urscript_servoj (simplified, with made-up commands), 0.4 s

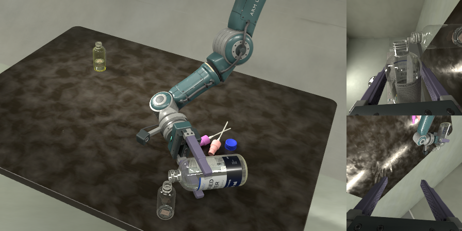R joints 91 -2 -62 71 -99 91 -109, 383 106 388, 15 42 -90, -3 91 42, 80. L joints 14 16 -4 48 112 81 30, 276 522 108, -4 99 -14, 7 -14 -99, 67. Torso joints 609. Camera 570 1047 749, -30 -73 -62, -94 34 6
right: servoj([1.5883, -0.0330, -1.0743, 1.2352, -1.7349, 1.5833, -1.9080])
right: rq_move(0)
left: servoj([0.2484, 0.2717, -0.0689, 0.8405, 1.9609, 1.4114, 0.5219])
left: rq_move(41)
set_torso([0.609])

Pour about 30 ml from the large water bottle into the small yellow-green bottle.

right: servoj([1.5885, -0.0336, -1.0743, 1.2340, -1.7351, 1.5829, -1.9087])
left: servoj([0.2635, 0.2711, -0.0730, 0.8106, 1.9562, 1.4090, 0.5217])
left: rq_move(50)
